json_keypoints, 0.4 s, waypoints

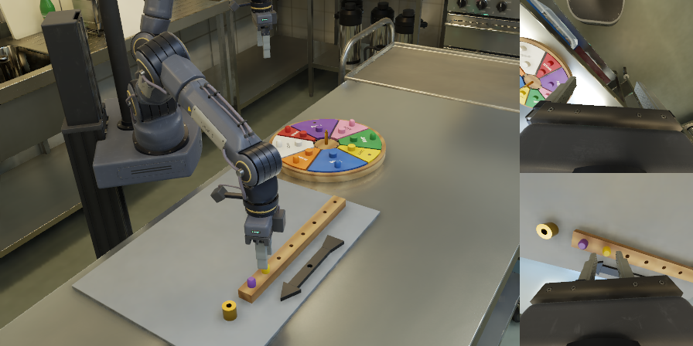R 263 -712 918, 0 0 -100, 36 93 0, 35. L 413 113 1078, 0 0 -100, 0 100 0, 110. Base. Camera 147 -1597 1666, 11 85 -52, 98 -17 -6
{"right": {"points": [263.0, -712.9, 1038.2, 253.1, -737.9, 918.1, 273.0, -687.0, 918.3]}, "left": {"points": [413.4, 112.6, 1198.1, 413.2, 177.8, 1078.2, 413.2, 47.8, 1078.0]}, "base": [0.0, 0.0, 0.000]}

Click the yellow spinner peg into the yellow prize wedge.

{"right": {"points": [262.9, -710.7, 1011.6, 253.1, -736.3, 891.6, 273.0, -685.4, 891.6]}, "left": {"points": [413.2, 112.6, 1198.1, 413.1, 177.8, 1078.2, 413.2, 47.8, 1078.0]}}
